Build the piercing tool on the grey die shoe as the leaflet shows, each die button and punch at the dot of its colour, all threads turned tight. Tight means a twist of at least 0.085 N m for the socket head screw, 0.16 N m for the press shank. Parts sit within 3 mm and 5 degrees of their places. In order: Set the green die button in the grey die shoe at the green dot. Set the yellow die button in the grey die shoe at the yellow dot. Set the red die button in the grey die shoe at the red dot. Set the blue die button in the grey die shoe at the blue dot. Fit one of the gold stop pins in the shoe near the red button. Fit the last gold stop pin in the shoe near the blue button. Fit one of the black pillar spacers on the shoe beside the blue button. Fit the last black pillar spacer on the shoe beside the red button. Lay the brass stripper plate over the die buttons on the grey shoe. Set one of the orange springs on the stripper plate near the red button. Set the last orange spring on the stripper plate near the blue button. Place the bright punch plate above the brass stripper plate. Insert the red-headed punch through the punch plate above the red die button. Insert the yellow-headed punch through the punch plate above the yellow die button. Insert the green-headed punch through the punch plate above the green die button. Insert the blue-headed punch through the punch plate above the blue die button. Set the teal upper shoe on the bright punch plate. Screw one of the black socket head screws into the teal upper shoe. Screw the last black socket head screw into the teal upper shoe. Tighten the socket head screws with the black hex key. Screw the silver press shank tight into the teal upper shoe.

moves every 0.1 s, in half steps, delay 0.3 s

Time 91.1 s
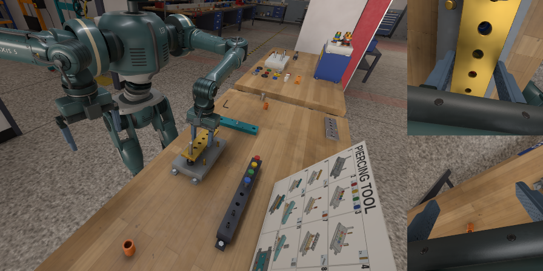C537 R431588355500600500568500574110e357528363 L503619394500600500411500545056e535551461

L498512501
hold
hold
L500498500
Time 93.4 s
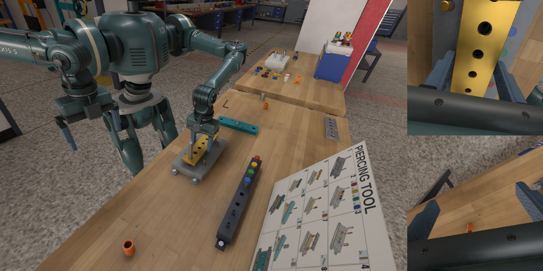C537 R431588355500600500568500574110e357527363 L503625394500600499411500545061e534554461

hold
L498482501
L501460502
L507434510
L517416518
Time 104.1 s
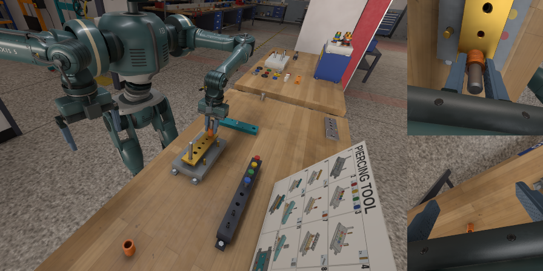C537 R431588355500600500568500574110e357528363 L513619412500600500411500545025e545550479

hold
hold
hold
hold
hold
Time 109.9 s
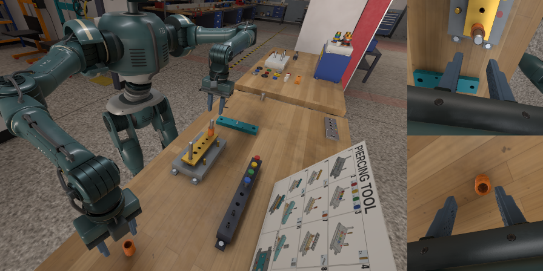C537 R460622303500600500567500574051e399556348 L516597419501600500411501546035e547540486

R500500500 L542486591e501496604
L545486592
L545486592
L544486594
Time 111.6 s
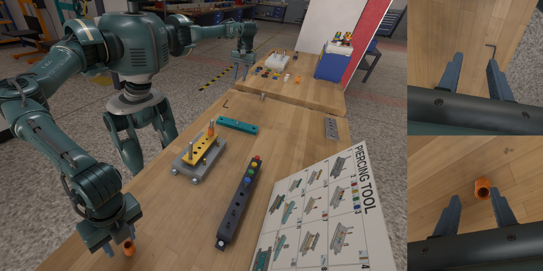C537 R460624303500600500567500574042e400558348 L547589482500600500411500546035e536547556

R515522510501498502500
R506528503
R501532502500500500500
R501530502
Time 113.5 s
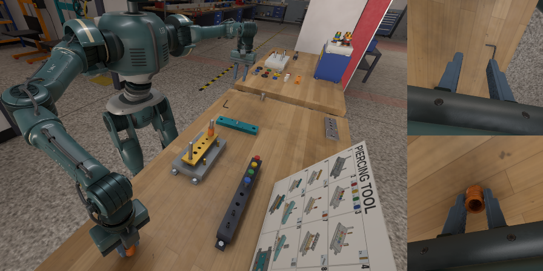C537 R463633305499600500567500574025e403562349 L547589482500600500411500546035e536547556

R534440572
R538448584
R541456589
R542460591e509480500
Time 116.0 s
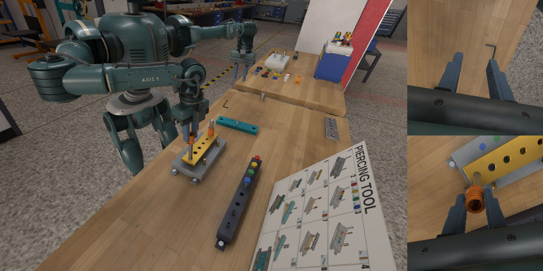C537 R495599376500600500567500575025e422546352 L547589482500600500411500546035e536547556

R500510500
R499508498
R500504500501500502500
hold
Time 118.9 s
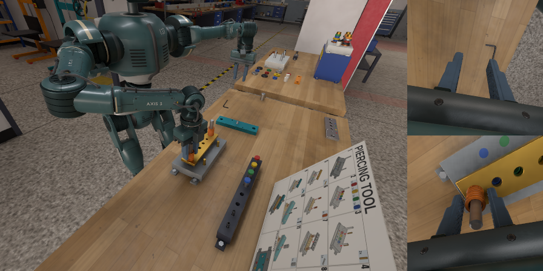C537 R495618377500600500567500574035e423556353 L547589482500600500411500546035e536547556

R500454500
R501432502
R493420504
R472430515
R447454528
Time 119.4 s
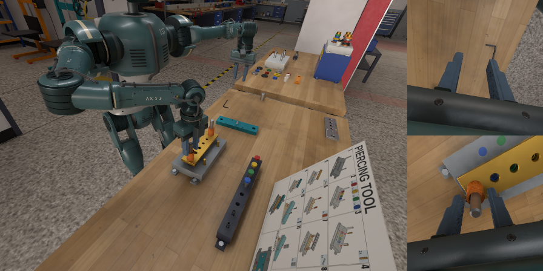C537 R495612377500600500567500574035e423554352 L547589482500600500411500546035e536547556

R423482539e449486486
R409502547503500501539e437498484
R406516549e436506487
R411526546e442512490
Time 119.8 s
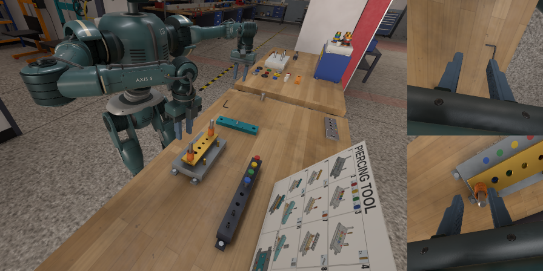C537 R487599381500600499567500574035e418548351 L547589482500600500411500546035e536547556

R434530533e461510496
R455528522e473512496
R479518511
hold
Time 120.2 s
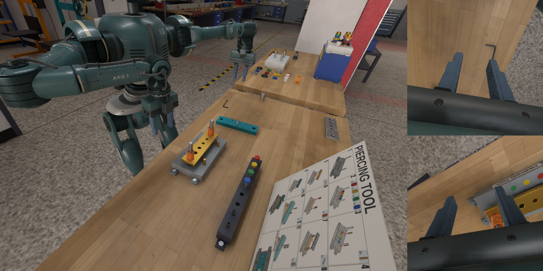C537 R468603391501600500567500574060e405549348 L547589482500600500411500546035e536548556

hold
R500500500
hold
B499501505
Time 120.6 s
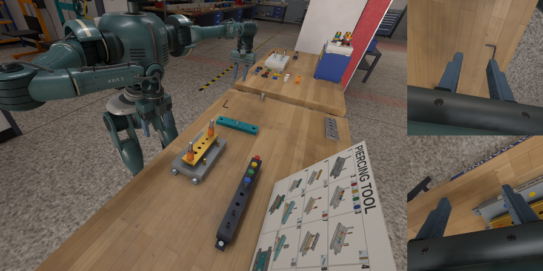C537 R464606393500600500567500574074e402550348 L547589482500600500411500546035e536547556

B498503515
B497506526
B496508535
B495509544
B494511553
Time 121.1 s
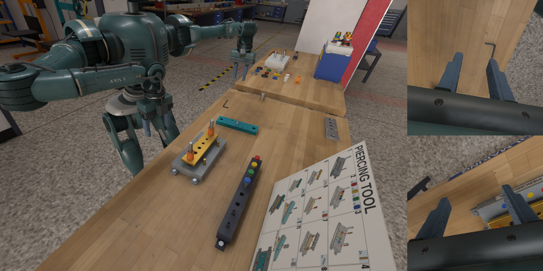C537 R465606394500600500565500576074e404550348 L547589485500600500410500544035e535547559

B492513562
B491514567
B491515573
B491516577
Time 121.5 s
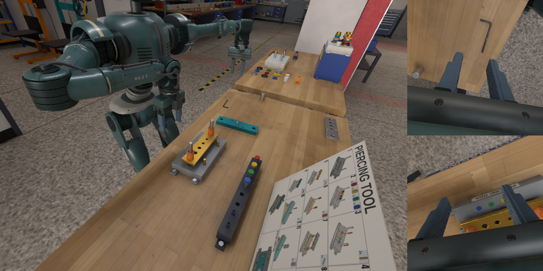C537 R477606404500600500555500583074e422550351 L546589505500600500405500532035e524547576

B490516579
B489516579
B490517579
B490517579
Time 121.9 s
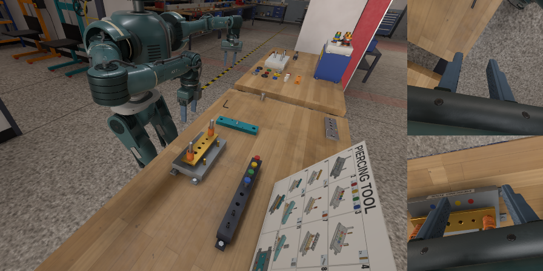C537 R492606424500600500536500593074e450550360 L538589538500600500401500511035e501547603

B491516576
B491514570
B492513564
B493512558
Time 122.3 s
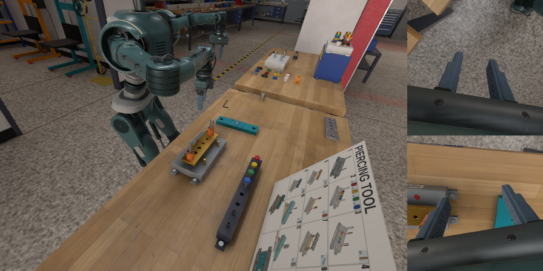C537 R504606450500600500512500599074e478550378 L521589571500600500401500487035e470547626

B494510549
B495509541
B496507532
B497504521
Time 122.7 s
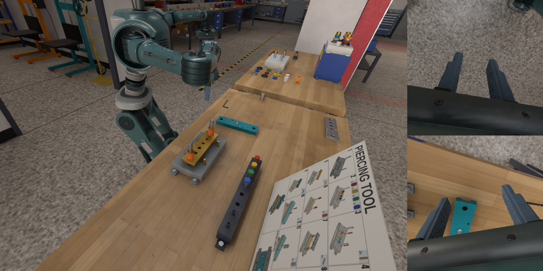C537 R508606473500600500492500600074e498550397 L501589595500600500405500467035e441547638

B499502510
B501500506
B504498510
B508496520
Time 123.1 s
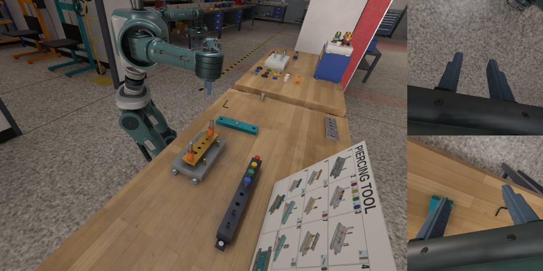C537 R509606484500600500483500598074e506550408 L490589605500600500409500458035e425547642

B513495531
B517494542
B521493550
B524491558
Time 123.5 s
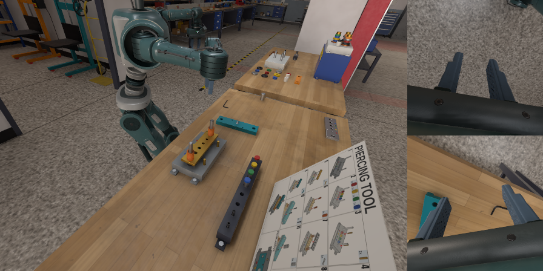C537 R511606487500600500479500598074e511550411 L488589607500600500411500455035e422547642

B526490564
B528489570
B531489574
B533489579
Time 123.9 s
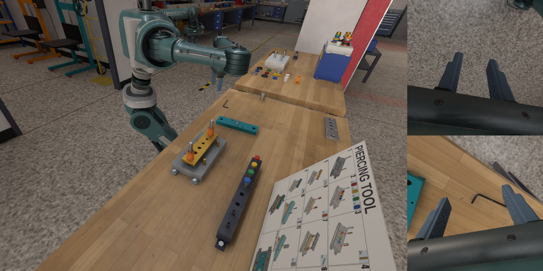C537 R522606499500600500465500594074e533550424 L481589615500600500418500442035e411547639

B532489579
B532489579
B532488578
B531489575
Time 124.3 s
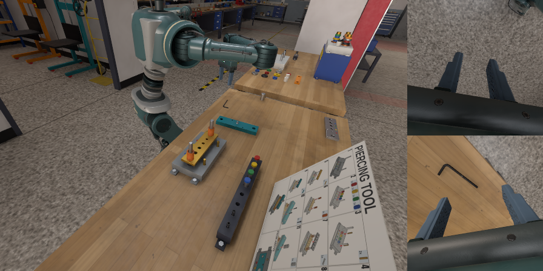C537 R536606520500600500445500583074e563550449 L470589624500600500433500425035e396547632

B530489572
B527490566
B525491561
B522492553
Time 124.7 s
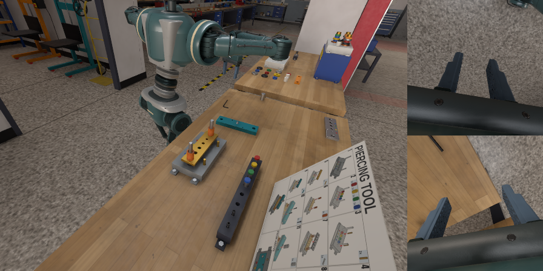C537 R544606545500600500427500568074e587550483 L456589630500600500453500412035e381547621

B518493544
B514494535
B510496526
B506498515
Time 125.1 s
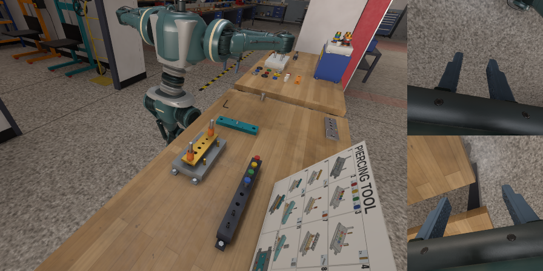C537 R546606566500600500415500553074e600550512 L443589633500600500470500405035e372547610

hold
hold
hold
hold
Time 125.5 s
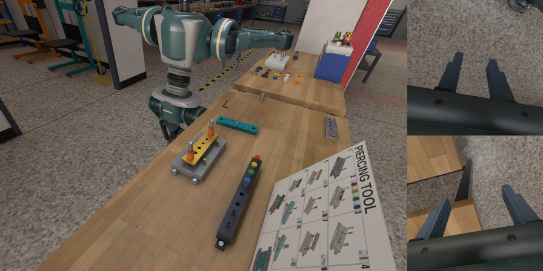C537 R545606575500600500411500546074e604550526 L438589633500600500478500403035e369547605

hold
R517500486500512500500
R538500470500524500500
R561500453500538500500
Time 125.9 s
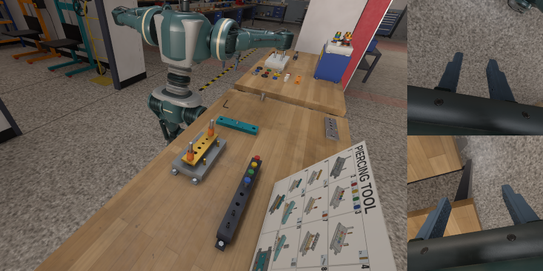C537 R545606575500600500411500546074e604550526 L438589633500600500478500403035e369547605

R578500442500548500500
R584500437500554500500
R586502436500554500500
R587502435498556501500
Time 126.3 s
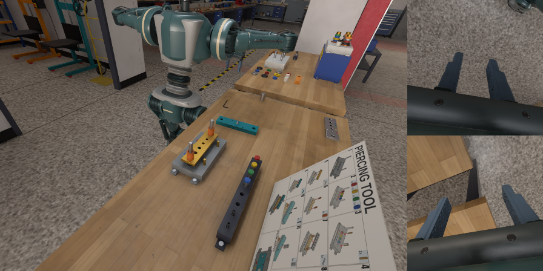C537 R553606569500600500420500561074e607550515 L438589633500600500478500403035e369547605

R587500435497554499500
R587500435499554498500
R587502435499556498500
R587502435500556500500
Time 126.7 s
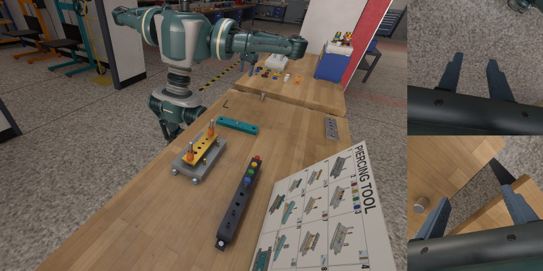C537 R572606555499600501451499587074e606551487 L438589633500600500478500403035e369547605

R587500435500554500500
R589502434497554499500e460504435 Le498500501
R587502433497554499500
R587502435499556498500
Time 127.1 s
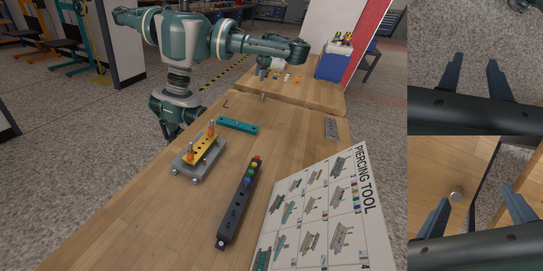C537 R591607541500600501491499600074e598550465 L438589633500600500478500403035e369547605

R585502434499554498500
R579502437499550498500
R573500438499548498500e484502479
R568500432499548498500e482504480
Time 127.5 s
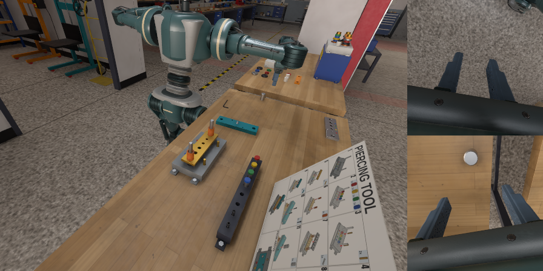C537 R610607526500600500532500595074e590551453 L438589633500600500478500403035e369547605

R564500425500548500500e481502481
R565500419500550500500e483500482
R568502416499554498500e489500488
R568502416499554498500e494500494
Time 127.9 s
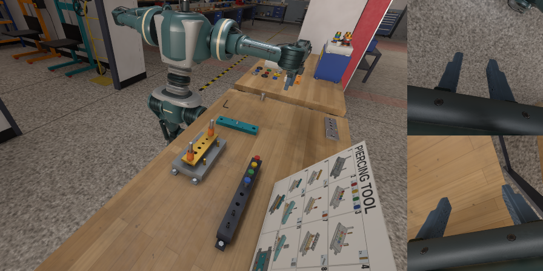C537 R626607512500600500564500576074e586551447 L438589633500600500478500403035e369547605

R570502415499554498500e500500500
R570502415497554499500e507500505
R571502412497556499500e514500513
R570502415499556498500e518500517
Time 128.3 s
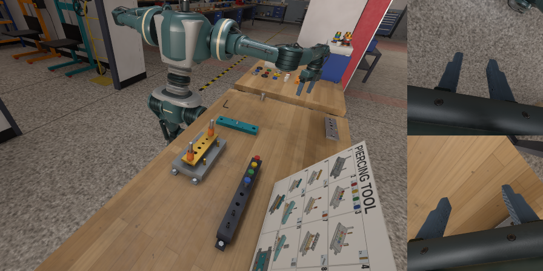C537 R641607494500600501589500545074e583551445 L438589633500600500478500403035e369547605

R568502416499554498500e526500527
R566506417497554499500e533500537
R565510422496554497500e540500549
R554512439498546496500e540500553
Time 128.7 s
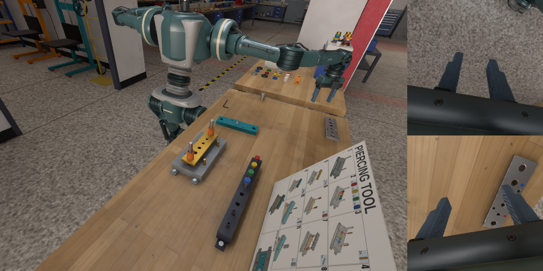C537 R656608476499600501600501505074e585551447 L438589633500600500478500403035e369547605

R535514460499534498500e532502546
R517510482499518498500e517502527
R506504494e504502507
hold
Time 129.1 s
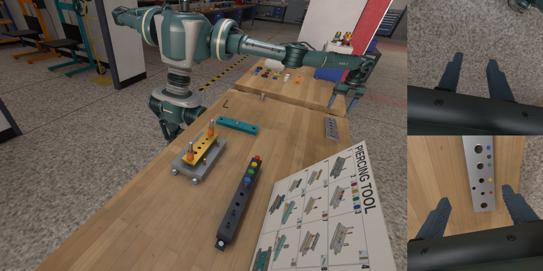C537 R669610460499600501594501466074e593551457 L438589633500600500478500403035e369547605

hold
hold
R500508500e500510500 L500510500e500510500
R500524500e500526500 L500526500e500526500
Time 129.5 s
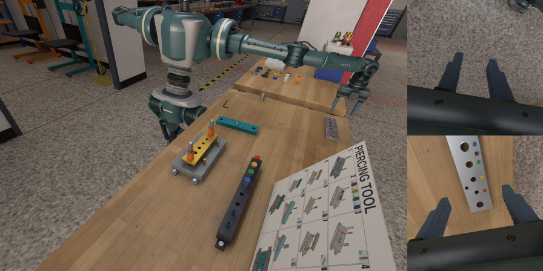C537 R671611457500600501591500459074e596551460 L438589633500600500478500403035e369547605

R500540500e500540500 L500540500e500538500
R501550502e501544502 L500548500e500544500
R500554500e501544502 L500552500e499546498
R500548500e501542502 L500548500e500544500
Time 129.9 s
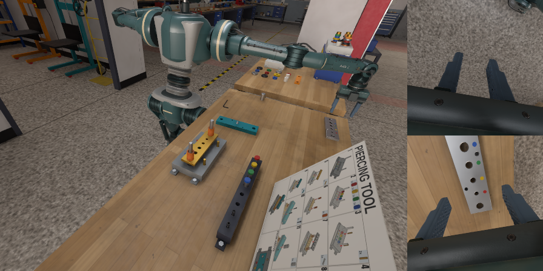C537 R671614457500600501591500459074e596554460 L438592633500600500478500403035e369550605

R500540500e500542500 L500542500e500540500
R500534500e500540500 L500536500e500538500
R500524500e499536498 L500524500e501536502
hold
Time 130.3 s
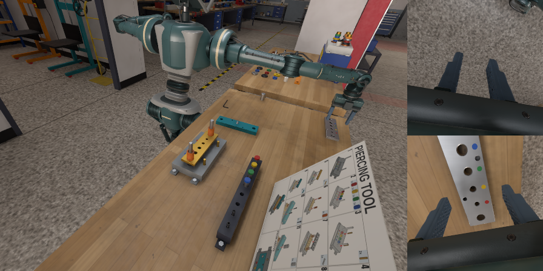C537 R671625457500600501591500459074e596563460 L438603633500600500478500403035e369559605

L500500500
hold
hold
R500502500
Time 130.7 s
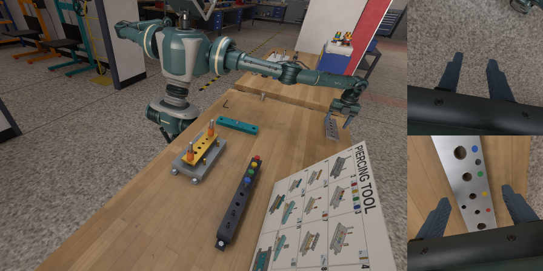C537 R671630457500600501591500459074e596570460 L438608633500600500478500403035e369566605

R500506504
R499518514498498501500
R499528519
R499532510
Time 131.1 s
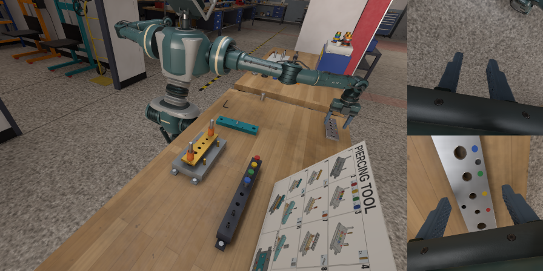C537 R671630457500600500591500459074e596570460 L438608633500600500478500403035e369566605

R499528503
R500516500
hold
R500502500500500500471
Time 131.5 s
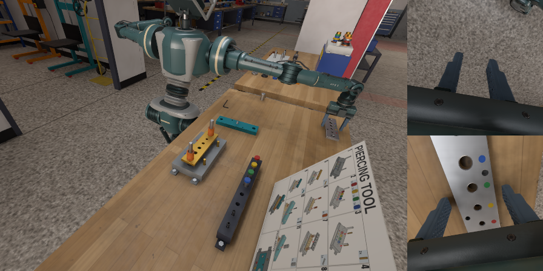C537 R671636460500600500592500460074e596570461 L438608633500600500478500403035e369566605

hold
R502502499499500498500
hold
hold
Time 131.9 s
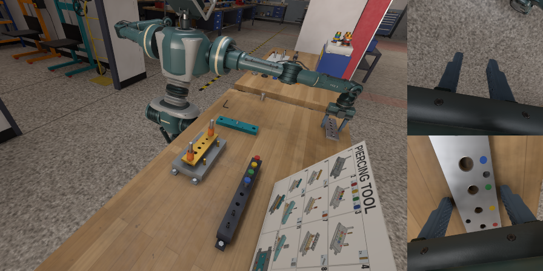C537 R671637460499600500592501460065e596570461 L438608633500600500478500403035e369566605

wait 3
R502500499 L500496500
R502488499e499488498 L500486500e500486500
R502470499e499470498 L500470500e500468500
R500450500e499454498 L500456500e500454500
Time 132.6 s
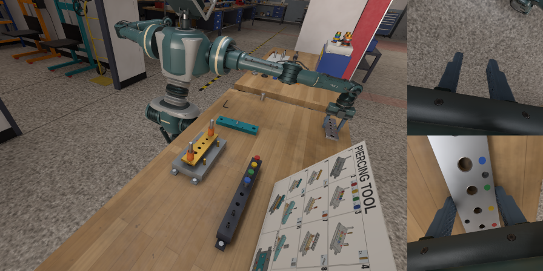C537 R671637460499600500592500460056e596570461 L438608633500600500478500403035e369566605

R498432501e498450496 L498450501e501452502
R498430501e498450496 L498448501e501452502
R499442503e499454498 L498452501e500454500
R500454500e501456502 L498460501e499456498
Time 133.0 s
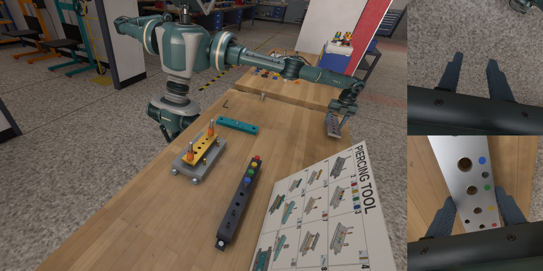C537 R671630460500600499592500460056e596565461 L438600633500600500478500403035e369560605

R500468500e502462504 L497476499e499464498
hold
hold
hold
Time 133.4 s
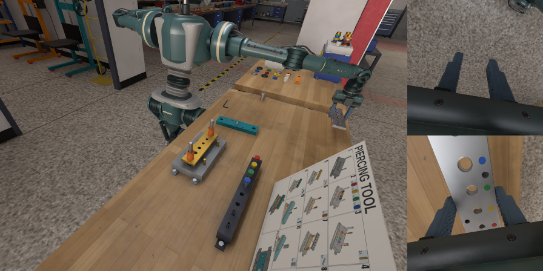C537 R671619460500600500592500460056e596555460 L438590633500600500478500403035e369550605

hold
hold
R483490518500484500500
R466488539500466500500
R449482557503450501500
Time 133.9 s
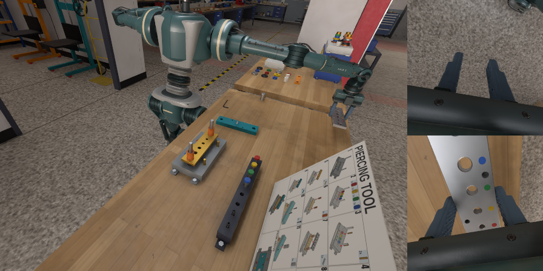C537 R671619460500600499592500460056e596552461 L438590633500600500478500403035e369548605

R436478571503438501500
R431476578501432502500
R429476579501430502500e474500469
R428476582501428502500e476504477
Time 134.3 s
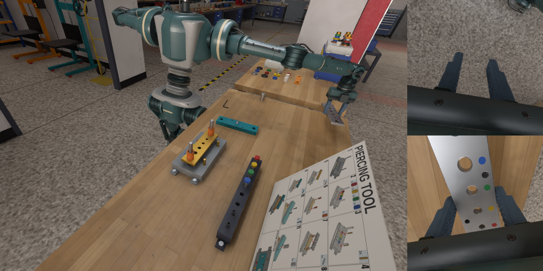C537 R665618467500600500598500482056e591552453 L438590633500600500478500403035e369548605

R427476583501426502500
R428476582501426502500
R428476582503428501500
R428478582503428501500
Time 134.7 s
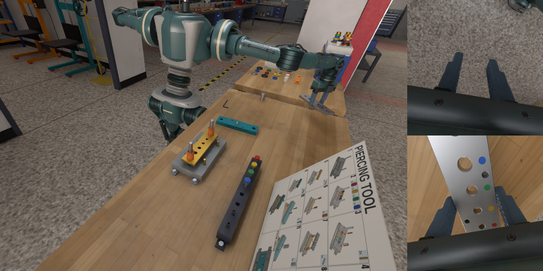C537 R650614483501600499594500534056e584551446 L438590633500600500478500403035e369548605

R427478580501428502500e511504508
R428476582501428502500e515506515
R428476582501428502500e520504521
R429476579501428502500e526502527
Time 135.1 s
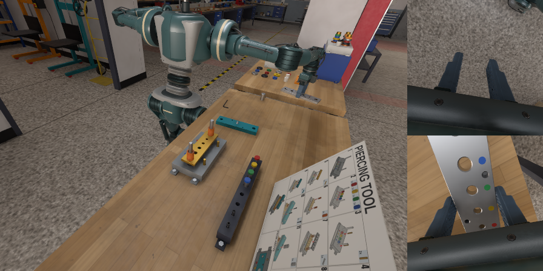C537 R635610500501600500562499578056e582550444 L438590633500600500478500403035e369548605

R427476580501426502500e531502533
R429476579500428500500
R431478578500430500500
R429478579501428502500
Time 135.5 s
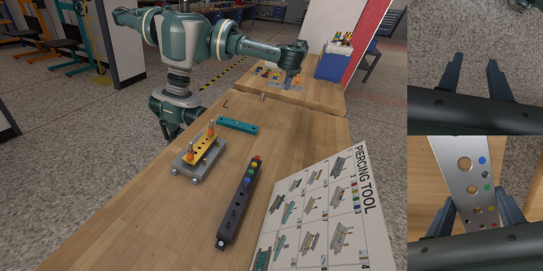C537 R619607517500600500512500599056e587551448 L438590633500600500478500403035e369548605

R429478579501428502500
R431476578500428500500
R429476579503428501500
R431478578503430501500
